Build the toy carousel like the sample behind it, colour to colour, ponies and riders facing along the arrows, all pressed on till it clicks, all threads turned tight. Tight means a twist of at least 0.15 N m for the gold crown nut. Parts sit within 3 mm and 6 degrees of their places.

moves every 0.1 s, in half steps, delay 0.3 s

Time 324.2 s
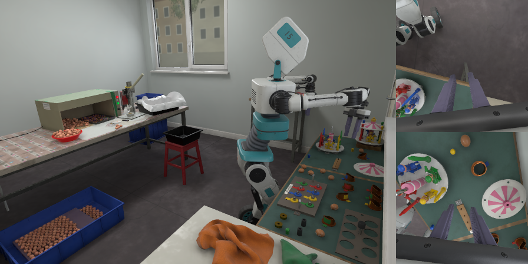C519 R723638592485599492546500411038e683566542 L703631700500600500523500597029e648571751

R520514442493414505500
R522514442492414503500e489490468
R522514442492414501500
R523514443492414501500
R523514445493414498500
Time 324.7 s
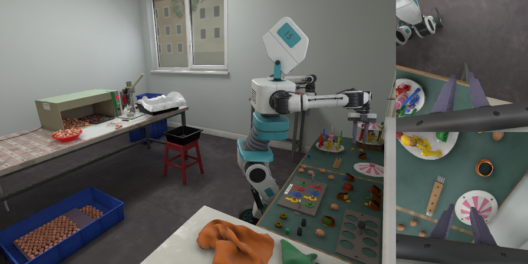C519 R727643576493597477596500473038e682567538 L703631700500600500523500597029e648571751

R523514445493414498500
R522520448493418498500
R520528455495426498500
R515534469497446497500
R507534483497468497500
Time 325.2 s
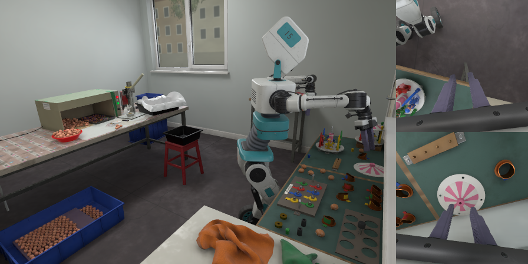C519 R733647560516595473586500551038e676566524 L703631700500600500523500597029e648571751

R502522493497486499500
R501508497
hold
hold
R500512500
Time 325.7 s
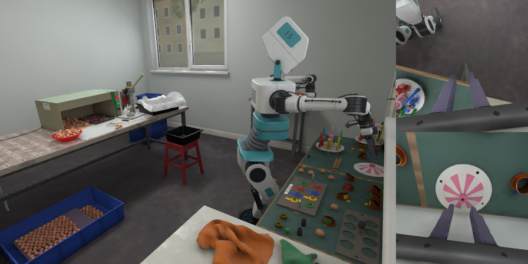C519 R736654554527594478562500578038e670569515 L703631700500600500523500597029e648571751

R500526500
R500540500
R502546499502500499500
R500542500
R499530498
R500514500
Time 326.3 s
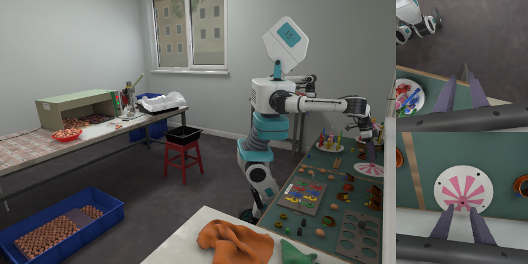C519 R736659554526594478563501578038e671571516 L703631700500600500523500597029e648571751

R500504500
R500500500
hold
R500500500500500500462
hold
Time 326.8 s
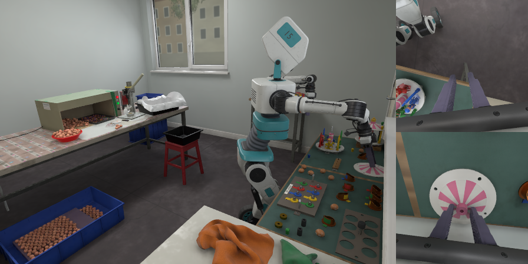C519 R736666554527594479563500578038e672575516 L703631700500600500523500597029e648571751

hold
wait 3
R500496500
R495480504e499484498
R489458510500498500500e496472495
R484434520500492500500e493460492
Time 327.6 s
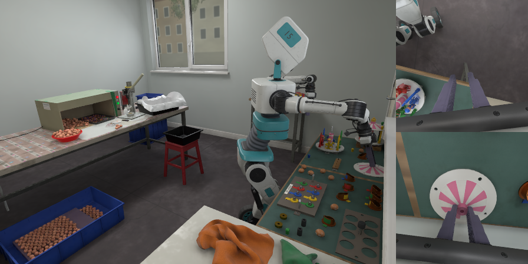C519 R736666554527594479563500578023e672575516 L703631700500600500523500597029e648571751

R482420534500484500500e494460496
R488418544498472501500
R492424551499464503500
R497436558501456502500
R503444563500450500500
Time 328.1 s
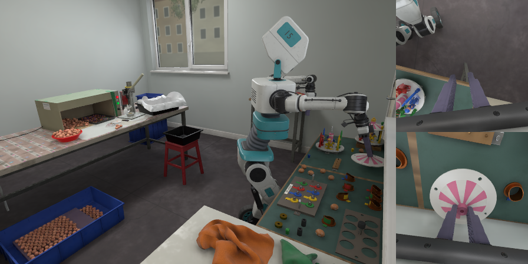C519 R733650560529594481555500583023e670567515 L703631700500600500523500597029e648571751

R505452564500444500500
R505456564500442500500
R507458563502444499500
R507458563500444500500
R506458566500442500500
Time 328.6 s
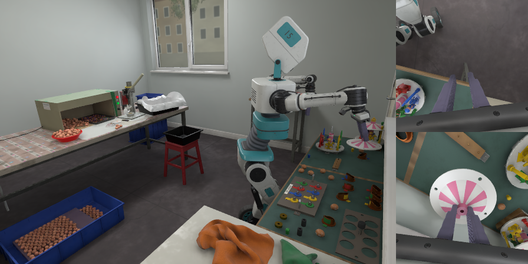C519 R733634576534594495512501599023e670560516 L703631700500600500523500597029e648571751

R505458564500444500500
R504464554502452499500
R501474540502462499500
R500486523500478500500
hold
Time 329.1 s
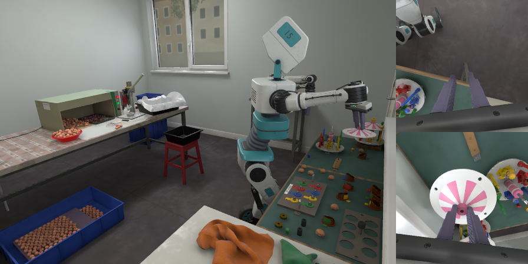C519 R735623594531594513460500592023e673557521 L703631700500600500523500597029e648571751

hold
hold
hold
R490502514e500488506
R478502533e506488517
R465502552
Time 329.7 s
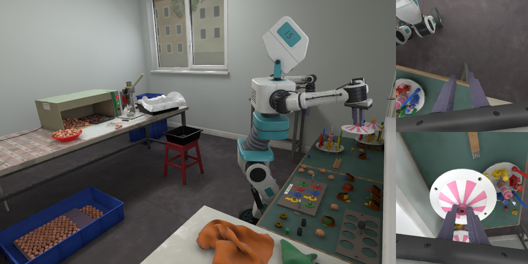C519 R735620598529594518448500586023e674557523 L703631700500600500523500597029e648571751

R457504566
R453504571
R453504571
R455504571
R456504568
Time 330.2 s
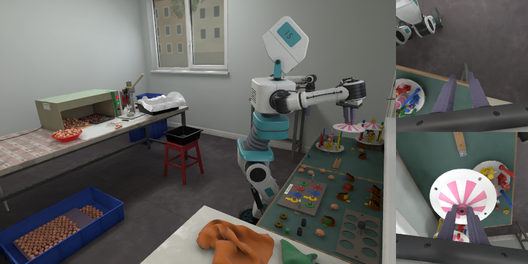C519 R727621610529594517448500586023e676555529 L703631700500600500523500597029e648571751

R464502555
R475502538
R488502519
R496504506
R498512501
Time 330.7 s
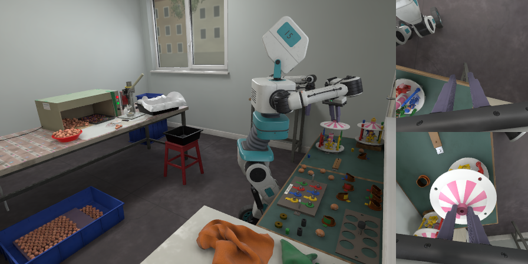C519 R716622627529594517448500586023e680553542 L703631700500600500523500597029e648571751

R500520500
R500516500
hold
hold
hold
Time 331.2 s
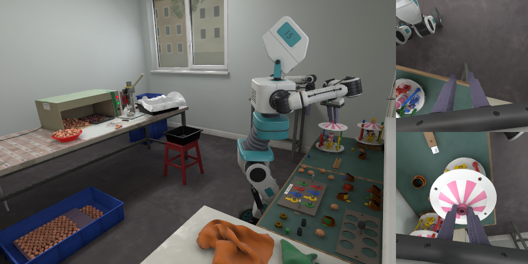C519 R715625629529594518448500586023e681554544 L703631700500600500523500597029e648571751

R500516500
R500532500
R500538500e503512501
R500536500
R500532500
R500526500
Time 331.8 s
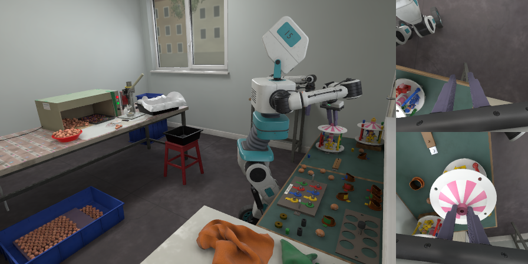C519 R715630629529594518448500586023e682556544 L703631700500600500523500597029e648571751

R500514500
hold
hold
R500500500500500500512 L512498515500492500500
L524494532500482500500
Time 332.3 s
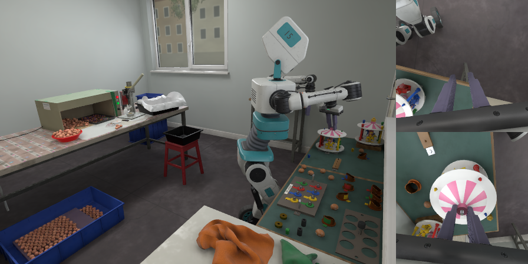C519 R715636629529594518448500586023e682559545 L703631700500600500523500597029e648571751

L536492549500474500500
L541490558500470500500
R500498500 L536492549502474499500
R500492500 L525494536502480499500
R495478498501502502500 L513496519
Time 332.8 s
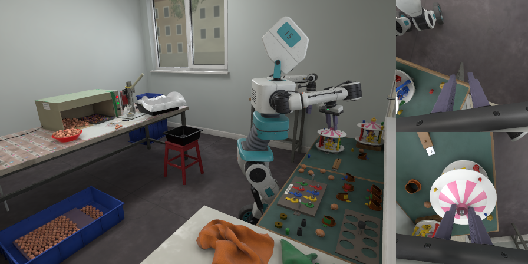C519 R715636629529594518448500586035e682559544 L709629708500600499508501600029e648571751

R486468490499508503500
R461476473496524508500
R436492456494540513500
R423514448493546517500
R416532447494550519500 L502500499500498500500
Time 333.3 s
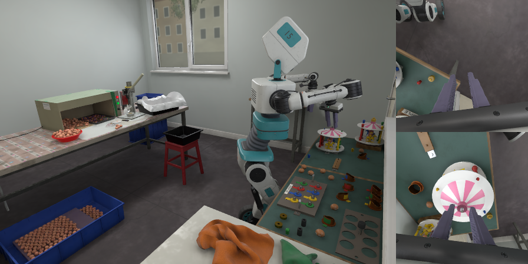C519 R713632627528595516453500588035e682556544 L714628715500600500496500600029e649571750

R413540445496550518500
R414542447498550520500e497508478 L500500500
R414544447499550522500e496512476
R413544452500548519500
R424548457501544516500
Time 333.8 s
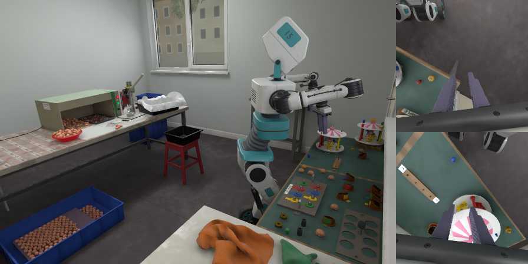C519 R690638614517599502496499600035e680555540 L714628714500600500495500600029e649571750

R436550463503538516500
R458546476502526512500
R477538489502512506500
R492520496501504502500
hold
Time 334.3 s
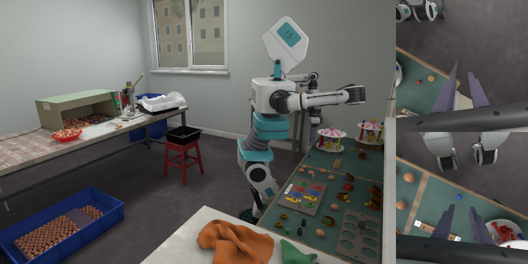C519 R670651602501600500535500594035e679561532 L714628714500600500496500600029e649571750

R501500502
hold
R500502500500500500492
R502518499
R502538499
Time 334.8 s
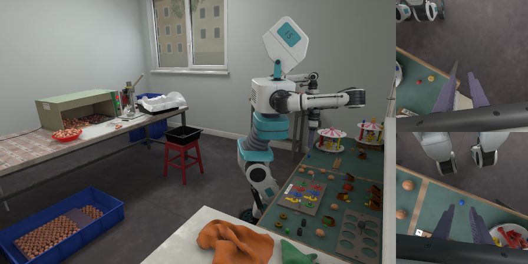C519 R668654602500600500539500592035e679564531 L714628714500600500496500600029e649571750

R502558499
R501568497
R499560498
R500544500e504518511
R500522500e502508512
